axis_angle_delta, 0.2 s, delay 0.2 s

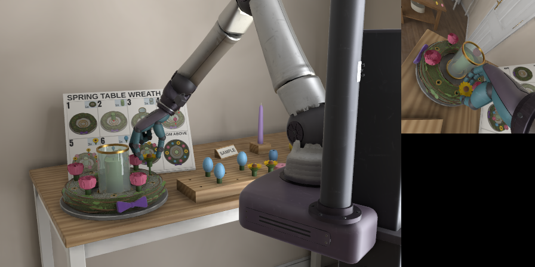R 577 5 916, -1 0 -100, 62 78 -1, 35, tips 15 20 124, 24 70 125, 6 70 125, -10 43 57, -22 42 51. Base. Camera -348 844 1273, 64 -74 -23, -76 -65 -1

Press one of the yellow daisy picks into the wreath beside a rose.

position: 0.0 -0.1 -3.3; rotation: -0.14 0.42 -0.89 0.1; gripper: 2.0; thumb: 0.5 4.4 -1.9; index: -0.3 -2.3 -0.8; middle: 0.0 -2.4 -1.0; ring: 0.0 0.0 -0.1; little: 0.0 0.0 0.0
base: 0.0 0.0 0.0
